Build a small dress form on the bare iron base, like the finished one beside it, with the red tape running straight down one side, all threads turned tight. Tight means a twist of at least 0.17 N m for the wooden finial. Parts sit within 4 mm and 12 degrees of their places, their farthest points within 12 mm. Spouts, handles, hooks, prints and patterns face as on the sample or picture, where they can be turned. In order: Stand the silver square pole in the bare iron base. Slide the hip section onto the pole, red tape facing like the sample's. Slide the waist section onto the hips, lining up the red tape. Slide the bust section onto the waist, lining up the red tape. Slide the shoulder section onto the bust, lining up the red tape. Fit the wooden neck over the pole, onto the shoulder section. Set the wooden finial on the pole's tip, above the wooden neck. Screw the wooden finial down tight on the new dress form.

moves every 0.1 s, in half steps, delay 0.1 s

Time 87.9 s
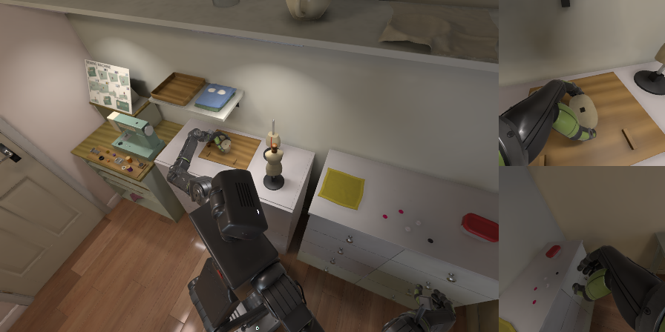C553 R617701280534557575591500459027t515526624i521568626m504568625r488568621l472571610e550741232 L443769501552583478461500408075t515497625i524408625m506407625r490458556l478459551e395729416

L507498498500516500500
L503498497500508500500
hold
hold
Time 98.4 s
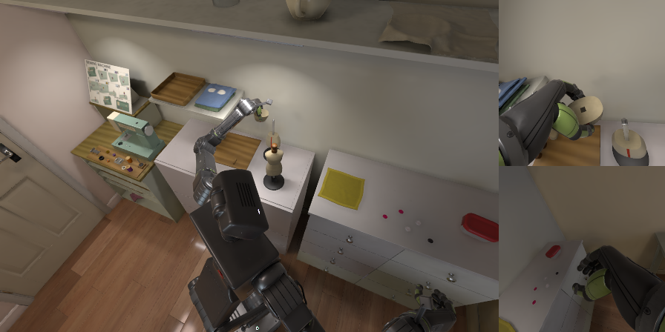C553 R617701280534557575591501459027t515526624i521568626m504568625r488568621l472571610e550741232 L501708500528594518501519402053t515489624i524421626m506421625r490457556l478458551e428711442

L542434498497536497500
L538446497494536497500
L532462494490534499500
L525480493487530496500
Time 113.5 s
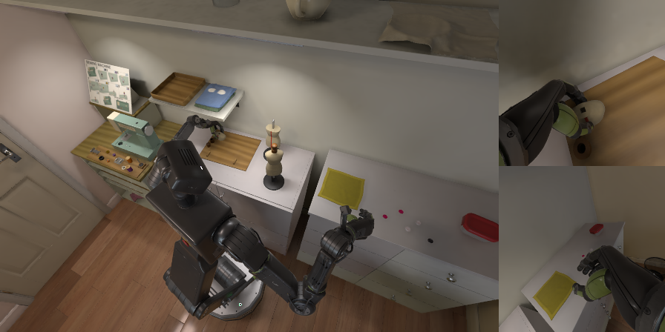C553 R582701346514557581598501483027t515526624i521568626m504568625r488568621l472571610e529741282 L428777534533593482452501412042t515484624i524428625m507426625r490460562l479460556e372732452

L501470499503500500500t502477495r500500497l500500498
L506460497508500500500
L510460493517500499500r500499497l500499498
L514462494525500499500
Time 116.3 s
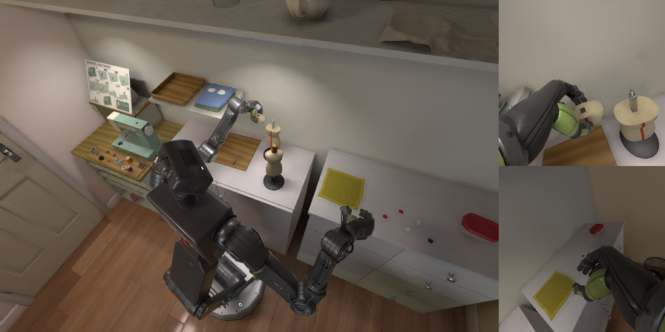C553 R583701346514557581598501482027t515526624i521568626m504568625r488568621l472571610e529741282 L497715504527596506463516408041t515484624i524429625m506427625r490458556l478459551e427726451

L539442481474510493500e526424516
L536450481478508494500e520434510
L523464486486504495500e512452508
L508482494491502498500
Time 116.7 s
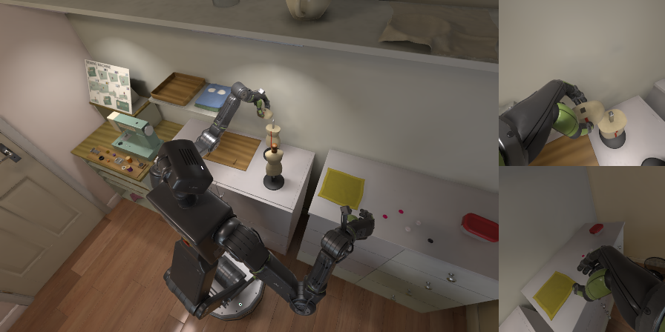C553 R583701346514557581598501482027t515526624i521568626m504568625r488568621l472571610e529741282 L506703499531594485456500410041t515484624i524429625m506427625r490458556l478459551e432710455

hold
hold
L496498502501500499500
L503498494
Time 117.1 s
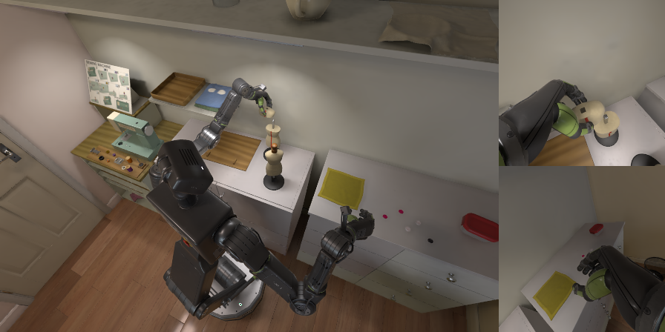C553 R583701346514557581598501483027t515526624i521568626m504568625r488568621l472571610e529741282 L508701498532593481455497411041t515484624i524429625m506427625r490457556l478459551e433707455

L513498482501502499500e500498500
L524500473501504499500e494494503
L528500469503506497500e496492504
L527500471e504496498
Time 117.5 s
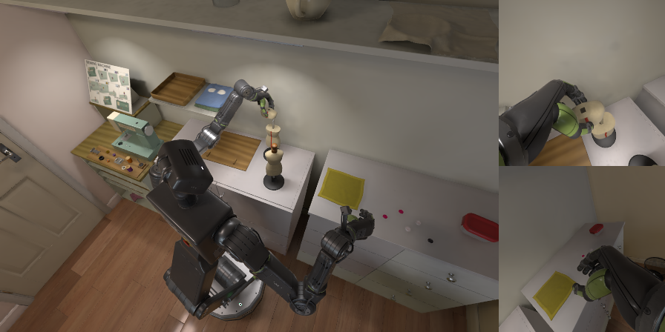C553 R583701346514557581598501483027t515526624i521568626m504568625r488568621l472571610e529741282 L511701495533593481454498411041t515484624i524429625m506427625r490457556l478459551e432707456

L523500475501504499500e508494497
L516500482e503496497
hold
hold
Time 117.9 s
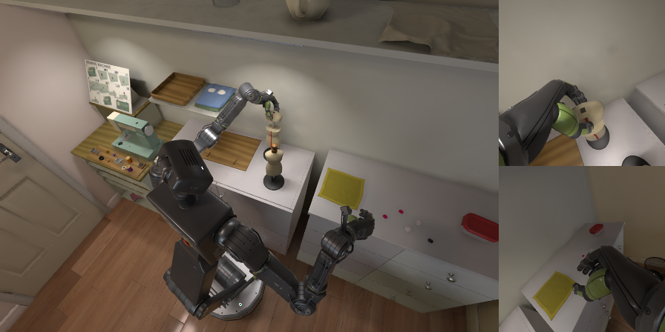C553 R583701346514557581598501483027t515526624i521568626m504568625r488568621l472571610e529741282 L517701490533593481451500413041t515484624i524429625m506427625r490457556l478459551e433706455

hold
hold
L496498499
L494498500
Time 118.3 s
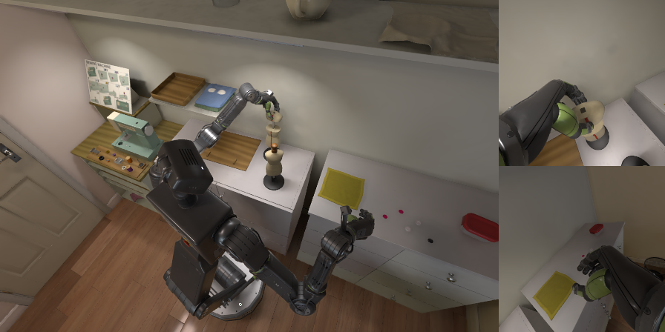C553 R583701346514557581598501483027t515526624i521568626m504568625r488568621l472571610e529741282 L517702490533593481451500413041t515484624i524429625m506427625r490457556l478459551e433706455

hold
L494498500
hold
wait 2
L497502500
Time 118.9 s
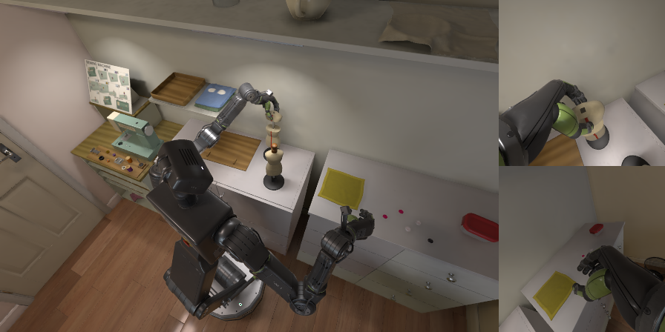C553 R583701346514557581598501483027t515526624i521568626m504568625r488568621l472571610e529741282 L517702490533593481451500413041t515484624i524429625m506427625r490457556l478459551e433706456

L497506500
L496508499
L496508499
L497508500
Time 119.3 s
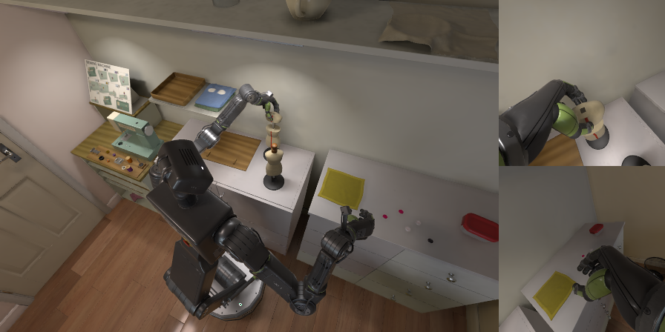C553 R583701346514557581598501483027t515526624i521568626m504568625r488568621l472571610e529741282 L517703490533593481451500413041t515484624i524429625m506427625r490458556l478459551e432707455

L497508500
L496508499
L496508499
L497508500
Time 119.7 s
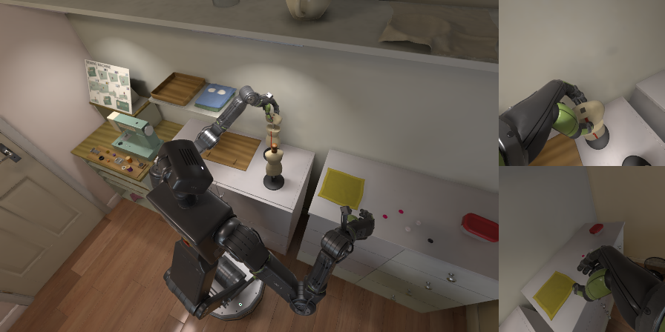C553 R583701346514557581598501483027t515526624i521568626m504568625r488568621l472571610e529741282 L517706490533593481451500413041t515484624i524429625m506427625r490457556l478459551e432708455

L497508500
L494508500
L494506500
hold
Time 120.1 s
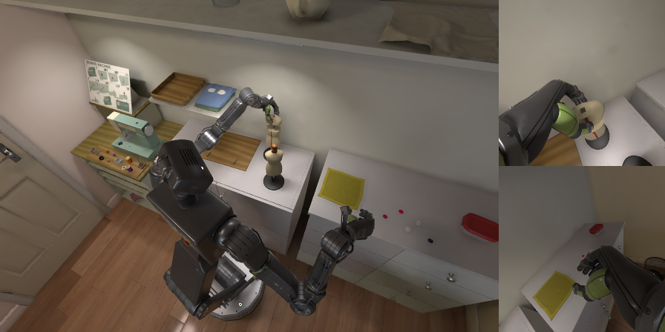C553 R583701346514557581598501483027t515526624i521568626m504568625r488568621l472571610e529741282 L517708490533593481451500413041t515484624i524429625m506427625r490457556l478459551e431710455

L497500500
hold
hold
L497518497
L496540499
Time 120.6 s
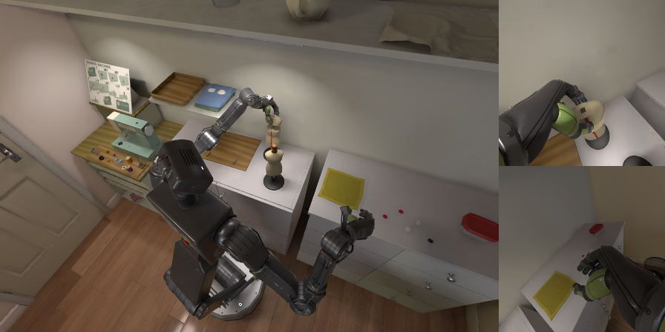C553 R583701346514557581598501483027t515526624i521568626m504568625r488568621l472571610e529741282 L517708490533593481451500413041t515484624i524429625m506427625r490457556l478459551e431710455

L497550500
L497544500
L496526499
hold
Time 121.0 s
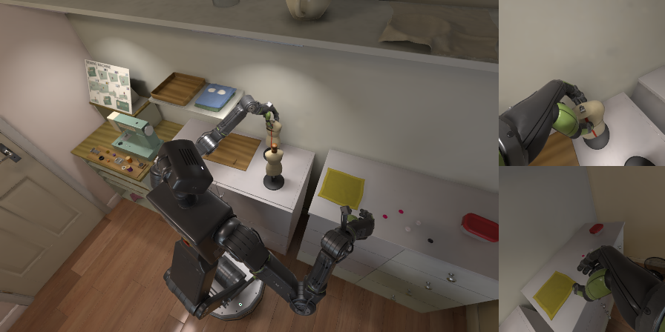C553 R583701346514557581598501483027t515526624i521568626m504568625r488568621l472571610e529741282 L517719490533593481451500413041t515484624i524429625m506427625r490457556l478459551e429717454

hold
hold
L497500500
L497504500
L497506500
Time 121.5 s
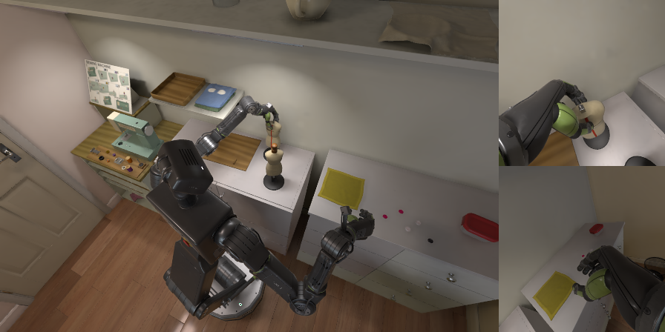C553 R583701346514557581598501483027t515526624i521568626m504568625r488568621l472571610e529741282 L517720490533593481451500413041t515484624i524429625m506427625r490457556l478459551e429718454

L497506500
L497508500
L497498500
hold
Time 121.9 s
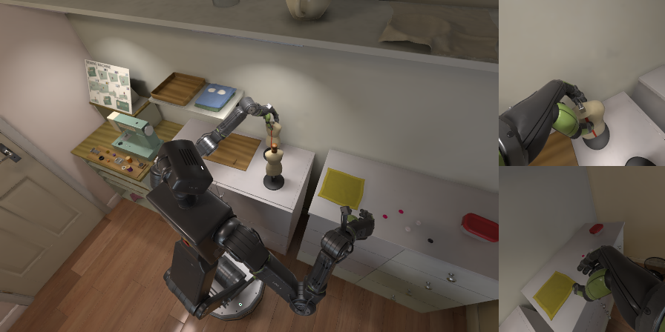C553 R582701346514557581598501483027t515526624i521568626m504568625r488568621l472571610e529741282 L517720490533592482451500413041t516484624i524429625m506427625r490457556l478459551e428719454

L497498500
hold
L496498499
hold
Lt500478495m500511497
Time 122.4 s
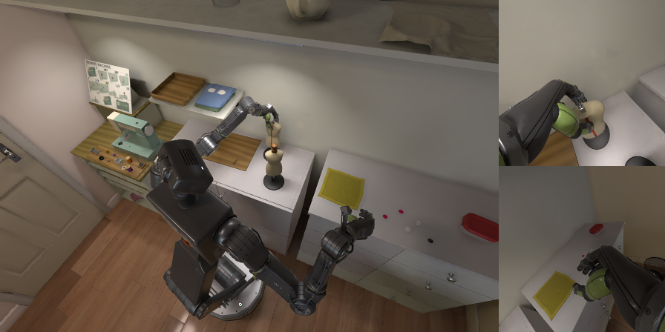C553 R583701346514557581598501483027t515526624i521568626m504568625r488568621l472571610e529741282 L517720490533593481451500413041t516484624i524429625m506427625r490457556l478459551e429718454

L497498500500500497500t500489499i499505499m500505499
L497498500498500496500t500501500i500499500m499500500
L494498500497500494500t500502500i500497500m500498500
L494498500497500494500t500504500i500496500m500496500
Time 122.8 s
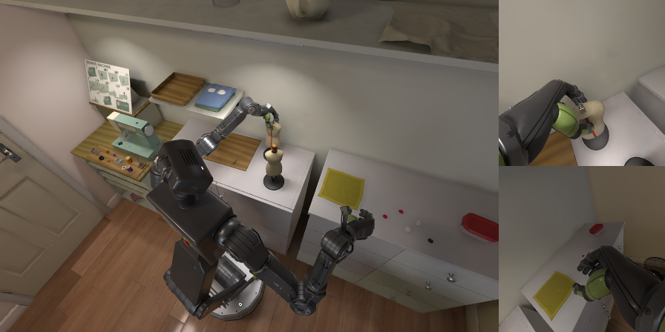C553 R583701346514557581598501483027t515526624i521568626m504568625r488568621l472571610e529741282 L517720490535592481451500413044t516486625i524428625m506426625r490457556l478459551e428719454

L492490500498496496500t500510500i500487500m500487500r500501502l500501501
L486478503500488500500t500512500i500485500m500485500r500501504l500501503
L472470507503478503500t500507500m500490500r500503505l501502506
L459470509506472503500t499501500r500501506
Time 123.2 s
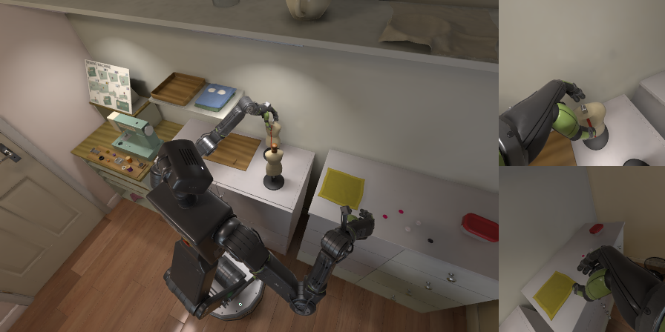C553 R583701346514557581598501483027t515526624i521568626m504568625r488568621l472571610e529741282 L515717491537591482457500410069t516496625i524413625m506412625r490459559l478460553e427719454

L441480508510470501500l500500502
L425496505511472500500r500499503l500500502
L412518501514474497500r500500502
L402536497517474494500r500500502l501501502
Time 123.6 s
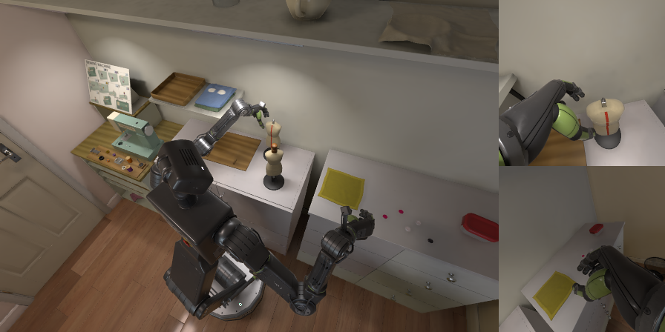C553 R583701346514557581598501483027t515526624i521568626m504568625r488568621l472571610e529741282 L502715492540592497477507403070t515496625i524411625m506411625r490459564l478461557e421722456

L399548494518476495500l500500502
L401554493517478496500
L403558493515480498500l500500501
L405562494515480498500e397542473
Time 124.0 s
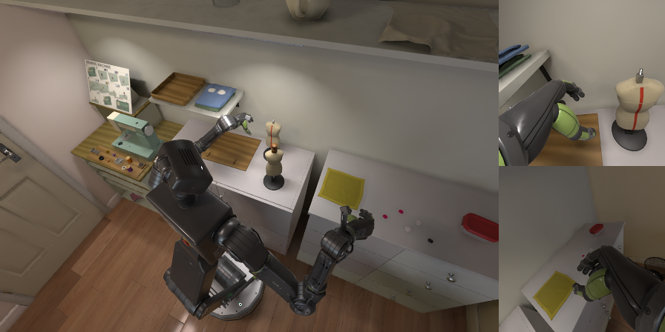C553 R582701346514557581598501483027t515526624i521568626m504568625r488568621l472571610e529741282 L481726492542589517495521402070t515496625i524411625m506411625r490460566l478461559e402735453

L408564497513480498500
L409564501511482500500
L410562510509484502500
L410560518506484505500
